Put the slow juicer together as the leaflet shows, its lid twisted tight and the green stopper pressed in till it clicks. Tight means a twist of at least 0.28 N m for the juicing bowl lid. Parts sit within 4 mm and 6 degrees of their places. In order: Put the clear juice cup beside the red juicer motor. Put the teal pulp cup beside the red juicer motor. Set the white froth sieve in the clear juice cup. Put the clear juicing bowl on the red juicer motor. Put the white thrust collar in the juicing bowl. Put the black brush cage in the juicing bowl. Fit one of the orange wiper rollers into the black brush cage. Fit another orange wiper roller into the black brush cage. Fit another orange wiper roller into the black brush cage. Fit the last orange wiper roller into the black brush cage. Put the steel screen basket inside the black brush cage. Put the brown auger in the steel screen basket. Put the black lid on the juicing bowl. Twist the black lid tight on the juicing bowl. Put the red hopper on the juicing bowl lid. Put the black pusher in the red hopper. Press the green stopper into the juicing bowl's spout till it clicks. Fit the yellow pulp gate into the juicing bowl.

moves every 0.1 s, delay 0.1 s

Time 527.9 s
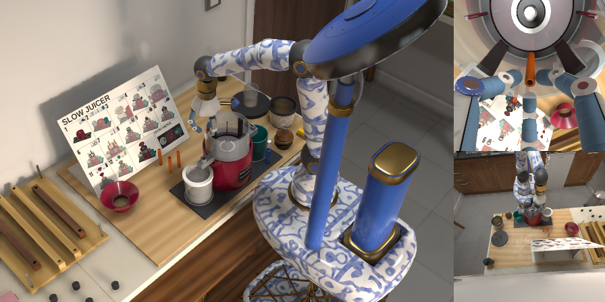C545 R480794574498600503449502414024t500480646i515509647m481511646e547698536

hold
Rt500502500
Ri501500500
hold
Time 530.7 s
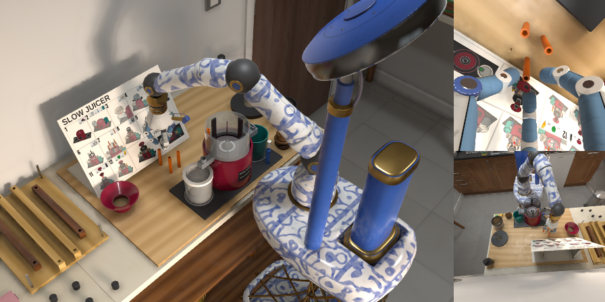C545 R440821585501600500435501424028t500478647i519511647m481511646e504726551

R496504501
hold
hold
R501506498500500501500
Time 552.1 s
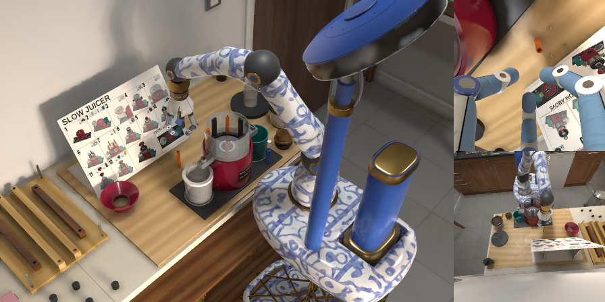C545 R457813586500600499414500551028t500478646i519511647m481511646e515714545

R492529500501500500500
R497514500
hold
R500500500
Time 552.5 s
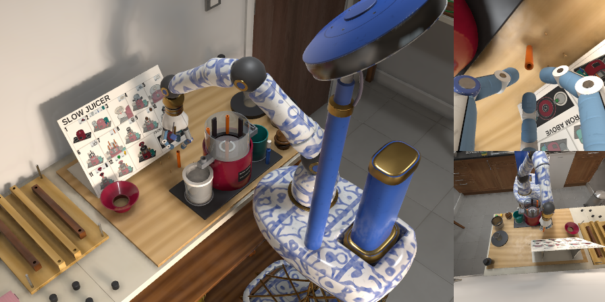C545 R454823586501600500414501551028t500478646i519511647m481511646e510718546

hold
R500501500
R501506499
R501512498
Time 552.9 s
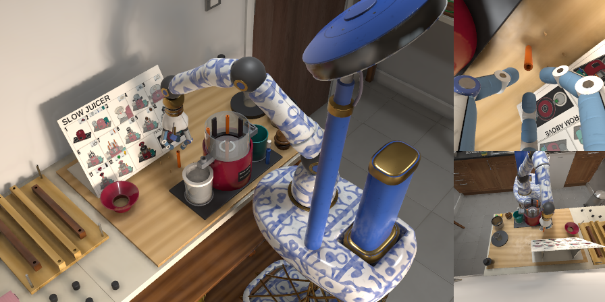C545 R454824586500600500414500551028t500478646i519511647m481511646e510718546

R501517498
R500518499
R500511500
hold
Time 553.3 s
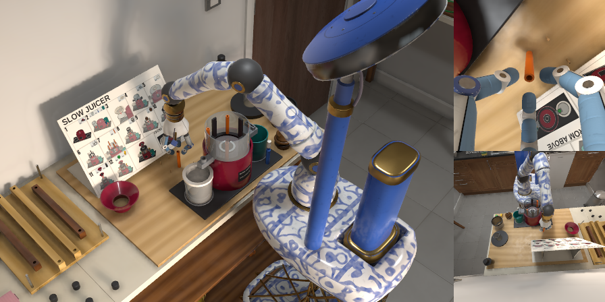C545 R454830586500600500414500551028t500478646i519511647m481511646e508721547

hold
hold
Rt500505501i496498500
hold
Rt500506500
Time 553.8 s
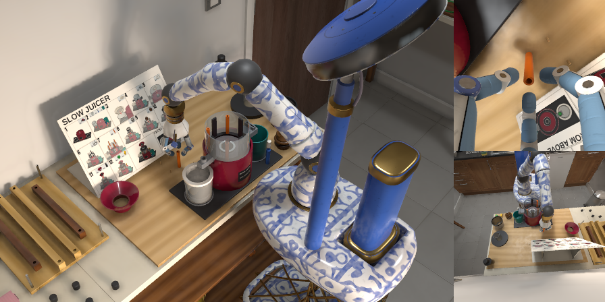C545 R454830586500600500414500551026t500480647i518510647m481511646e508721547

Rt500505499i496498500
Ri496498499
Ri496498500
Rt500501500
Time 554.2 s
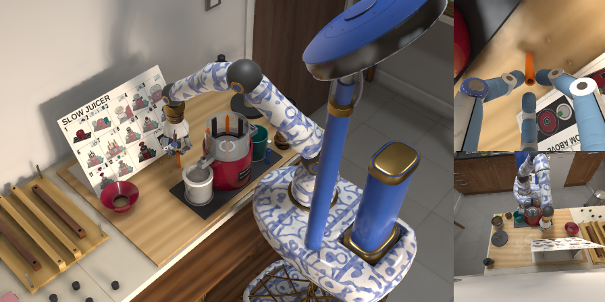C545 R454830586500600500414500551019t500486647i514508647m481511646e508721547

Rt500502500i497497499
Ri496496499
Rt500503499i496496498
Ri496495497
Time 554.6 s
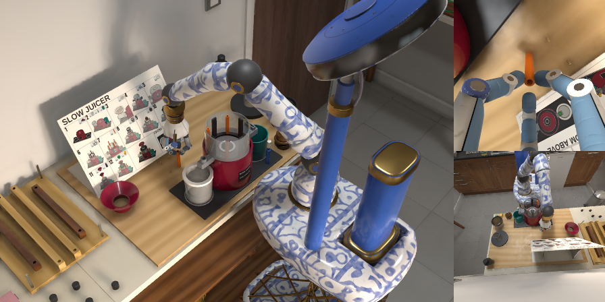C545 R454830586500600500414500551018t500486647i512507647m481511646e508721547

Rt500504499i496495497
R500499500t500504498
R500490500
R501478500
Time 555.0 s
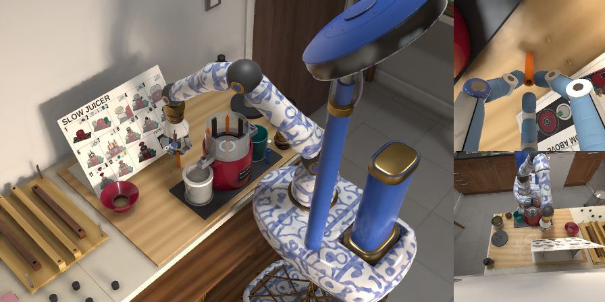C545 R454830586500600500414500551017t500486647i511507647m481511646e509720546

R502464500500502501500
R504455499499505500500
R509449499499512500500
R514448498500518500500e524481485
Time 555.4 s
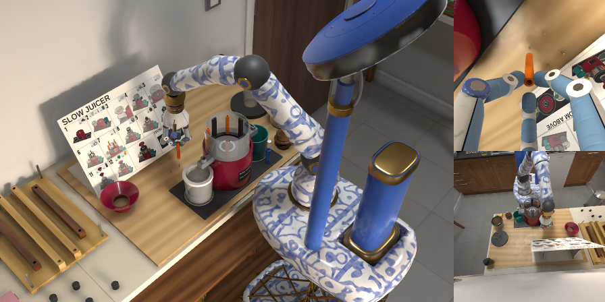C545 R456814585500600499417500555017t500486647i511507647m481511646e516713543

R518447497500523499500
R520446496500526499500
R522446496500527499500
R523447496499528499500
